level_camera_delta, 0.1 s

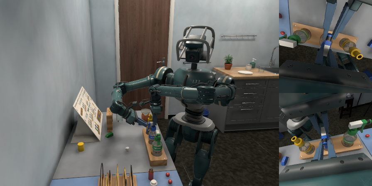R 37 582 1093, 82 57 9, 11 -1 -99, 14. L 95 574 1100, 1 100 1, -11 -1 99, 15. Base. Camera 753, 0 33 94, 100 -1 0

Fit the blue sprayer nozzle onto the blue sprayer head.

R509500501500500499486 L494501499500500501485 B500500500
